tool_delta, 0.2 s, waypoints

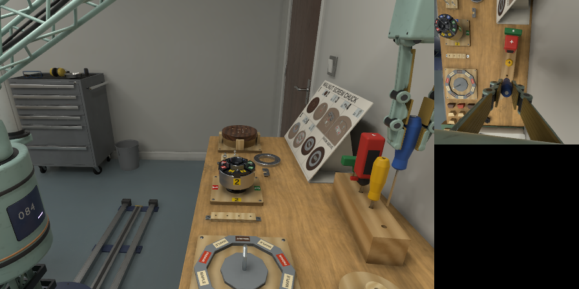R 349 170 463, -1 100 1, 99 1 -15, 25. Camera 432, 0 38 93, 100 0 0

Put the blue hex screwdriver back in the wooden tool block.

R498503503499499494475
